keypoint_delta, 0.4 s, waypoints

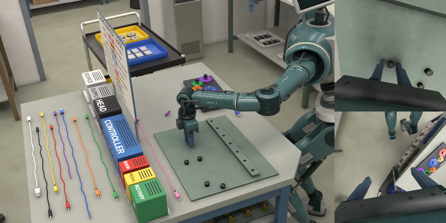R 381 635 1999, 0 100 0, -39 0 -92, 110. L 10 962 1332, 0 100 1, 31 1 -95, 32. Base. Camera 986, -4 52 85, 100 8 0

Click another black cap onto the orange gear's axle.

L500500500490500530510500469
